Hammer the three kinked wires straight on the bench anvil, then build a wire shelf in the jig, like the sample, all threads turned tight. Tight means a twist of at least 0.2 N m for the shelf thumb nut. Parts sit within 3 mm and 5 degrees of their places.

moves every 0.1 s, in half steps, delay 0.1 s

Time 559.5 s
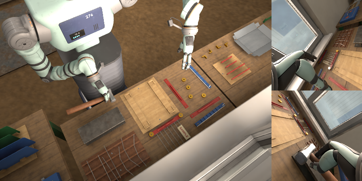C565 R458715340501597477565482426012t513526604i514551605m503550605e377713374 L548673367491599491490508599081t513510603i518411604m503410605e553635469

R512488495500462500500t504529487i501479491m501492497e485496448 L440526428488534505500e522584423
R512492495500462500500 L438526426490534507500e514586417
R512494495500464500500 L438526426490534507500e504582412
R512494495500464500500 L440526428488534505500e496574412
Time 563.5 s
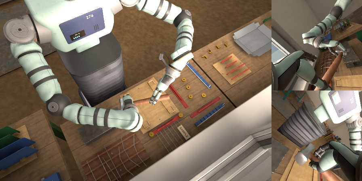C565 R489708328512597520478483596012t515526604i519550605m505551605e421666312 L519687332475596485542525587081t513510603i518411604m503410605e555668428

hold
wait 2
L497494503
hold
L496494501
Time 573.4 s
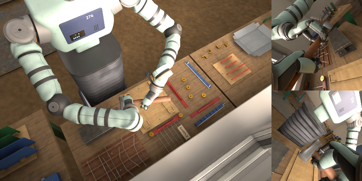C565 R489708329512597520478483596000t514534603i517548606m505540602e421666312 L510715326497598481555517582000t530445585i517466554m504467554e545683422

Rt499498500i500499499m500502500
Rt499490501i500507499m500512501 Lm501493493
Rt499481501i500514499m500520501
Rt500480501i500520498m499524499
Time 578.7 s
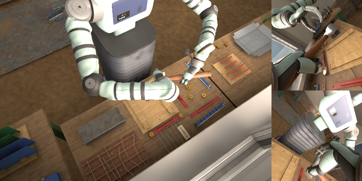C565 R523694354512597520477483596044t513511605i517567605m503568605e455661332 L560710357498598481556517581000t529445585i517464555m505466553e597680453

Li501494493
hold
hold
R499498501 L499496501
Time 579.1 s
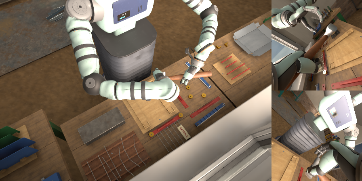C565 R523694354512597520477483596044t513511605i517567605m503568605e455661332 L560710357498598481556517581000t529445585i517464555m505466553e597680453

R499510501e503506494 L499508501t500497498i501495492m500499498e516490494
R499526501e501518489 L499524501e530488492
R499536501e502530485 L499534501e533498489
R500530500e501530483 L499528501e530500489
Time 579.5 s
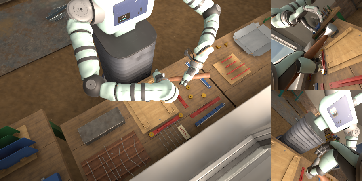C565 R523700354512597520477483596044t513511605i517567605m503568605e455665330 L560716357499598481556517581000t529445585i517465555m504466554e602679451

R497516500e501520489 L499512501e523492490
Re500504494 Le515482492
R496492504 Lt499498499
hold
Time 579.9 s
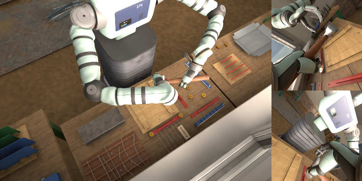C565 R523702353512597520477483596044t513511605i517567605m503568605e454667329 L560718357499598480556517581000t529445585i517465555m504466554e605677450

R497498503 Li502495492m501500498
hold
Rt500499500i500501500
Rt500496500i500505501m500493498
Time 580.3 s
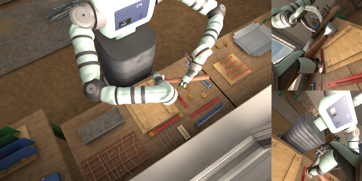C565 R523702354512597520477483596044t513511605i517567605m503568605e454667329 L560718357498598481556517581000t529445585i518465554m505466554e605677450

Rt500489501i498513501m501481487 L497494503
Rt500482499i496516499m501473471
Rt500483498i496515497m502478463 Lm500499498
Rm501489475
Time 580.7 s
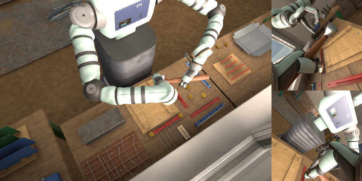C565 R523702354512597520477483596052t512498605i515582606m504543584e454667329 L560718357498598481556517581000t529445585i518465554m505466554e605677450

Li500494492
Rm500499495
Rm500500496
hold
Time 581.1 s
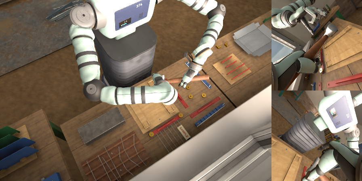C565 R523702354512597520477483596060t512490603i513589604m505537564e454667329 L560718357498598481556517581000t529445585i518465554m505466554e605677450

hold
hold
L494480505503496503500
L488466508507492507500
L480468513512486513500
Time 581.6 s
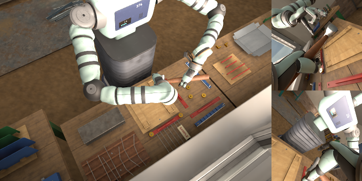C565 R523702354512597520477483596060t512490603i513589604m505537562e454667329 L560716358498598482554516583000t529445585i517465554m505466554e606675450

L472478520516480518500i500494492
L468484524517478519500
L468486524519478518500
L468488524520478519500
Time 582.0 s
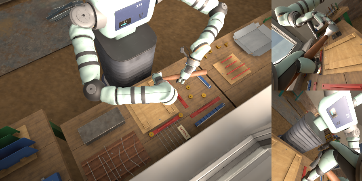C565 R523702354512597520477483596060t512490603i513589604m505537562e454667329 L555712362489599491541512590000t529445585i517465554m505466554e606674450

L468488524519476521500
L466488525519476521500m500499499
Ri497498501 L465488524520476519500
Ri495498500 L465488524519476518500
